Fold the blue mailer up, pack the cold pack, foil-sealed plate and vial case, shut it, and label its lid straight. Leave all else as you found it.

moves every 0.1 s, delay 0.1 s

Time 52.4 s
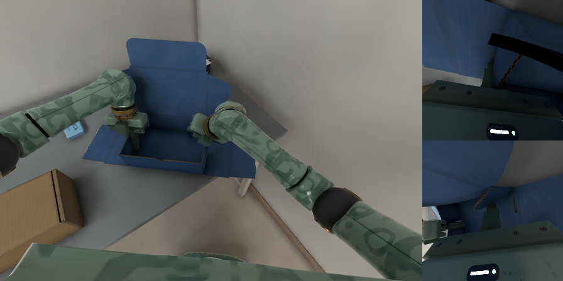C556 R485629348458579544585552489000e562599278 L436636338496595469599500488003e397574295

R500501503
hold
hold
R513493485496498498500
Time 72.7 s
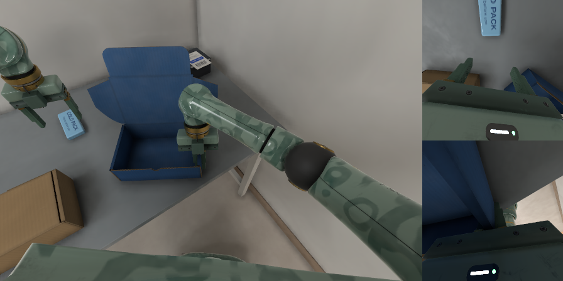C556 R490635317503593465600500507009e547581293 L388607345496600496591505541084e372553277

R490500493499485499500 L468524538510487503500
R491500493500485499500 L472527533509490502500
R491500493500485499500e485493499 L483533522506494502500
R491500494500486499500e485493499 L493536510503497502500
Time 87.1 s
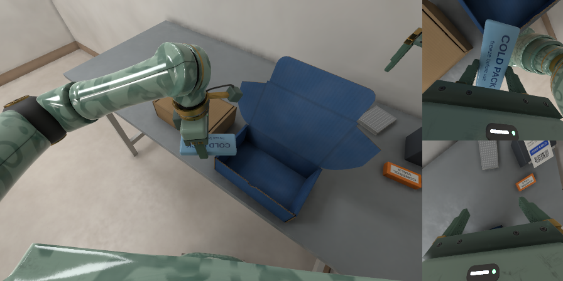C556 R619573342518597514562500421109e629535266 L499601317513599499495500400058e423568310

R552533522502506498500 L559504481500526499500e561509498
R548530520502506498500 L557511488500526499500e560513490
R529518512 L554521502500526499500e557519482
R509506504 L548528511500524499500
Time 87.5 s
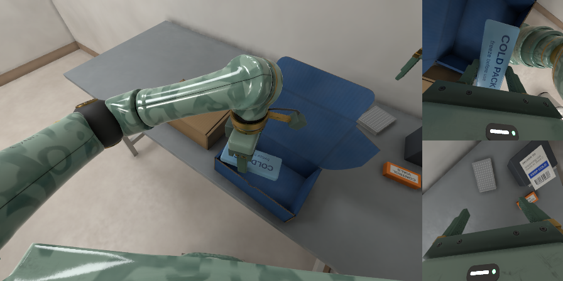C556 R641587352521597513553500415109e625541272 L525604309511599494455499411058e450572310

R500500501501500499500 L527520509501515499500
L508507504
hold
hold
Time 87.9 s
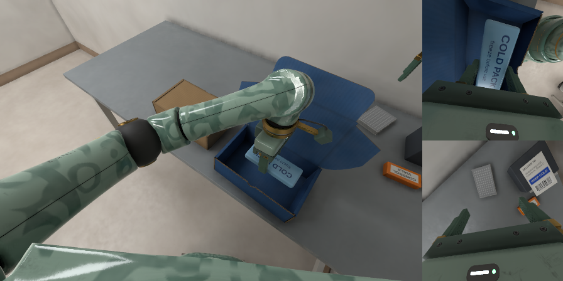C556 R643589353522597514552500415109e625542273 L539611312510599491435500424058e464576303

hold
hold
hold
R499498500
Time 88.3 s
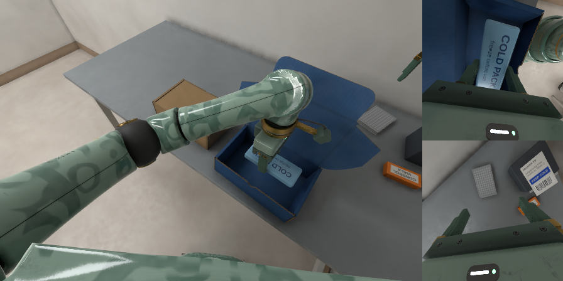C556 R643589353522597514553500415109e625542273 L538612312510599491435500424058e464577303

hold
hold
hold
L500514500
L500529500
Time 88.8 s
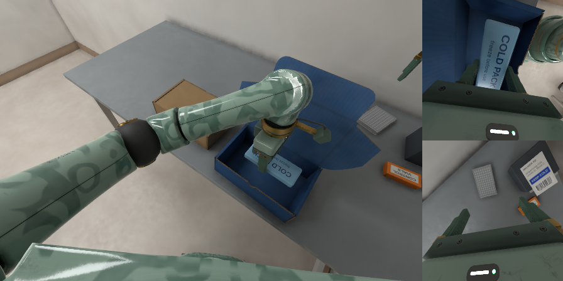C556 R643589353522597514553500415109e625541273 L538612312510599491436500424058e464577303

L500534499
L500533499500500499500
L500529499
L499525499
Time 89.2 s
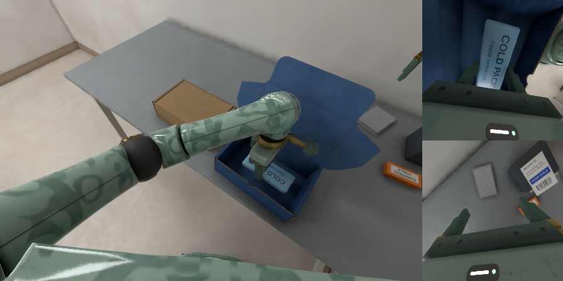C556 R643589353522597514553500415109e625541273 L538626312510599491435500424058e464584298

L499518499
L500511499
L500504500
hold
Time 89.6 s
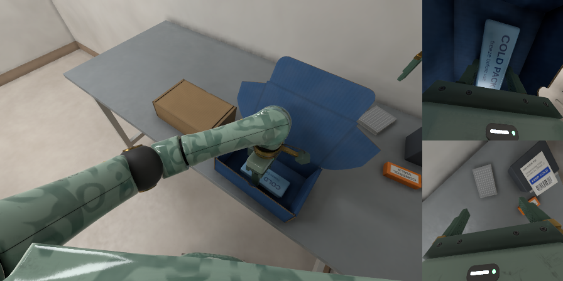C556 R643588353522597514553500415109e625541273 L538634312511599491435500424058e464588295

hold
L500499499
L500499499500500500490
L500500499
L500501500500500500518
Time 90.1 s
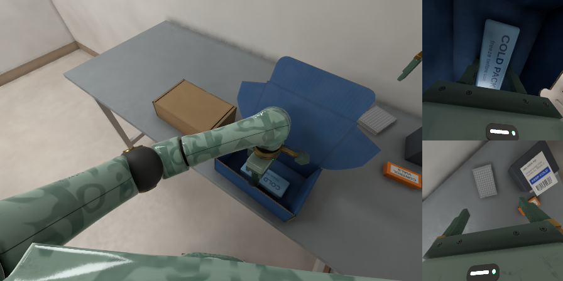C556 R643588353522597514553500415109e625541273 L538635312511599491435500424058e464588295

hold
hold
L499500499
hold
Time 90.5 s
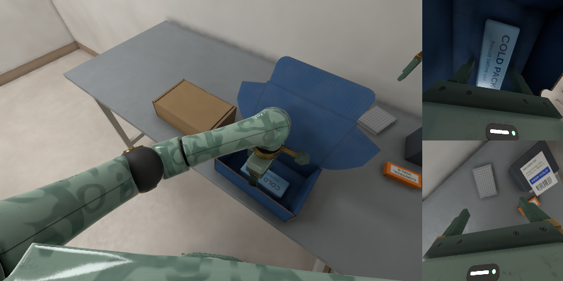C556 R643588353522597514553500415109e625541273 L539635312511599491435500424076e464588295

L500498499
L500494500
L500479500
L499463500e501487509
